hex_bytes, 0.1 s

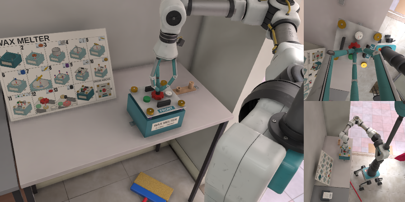R 103 594 796, 0 100 0, 27 0 -96, 0, tips 0 -5 199, 6 3 200, -4 3 200. Base. Camera 753, 8 64 77, 99 -13 0

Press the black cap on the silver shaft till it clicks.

800800819800800800FFC800800800800800800800800800800800800
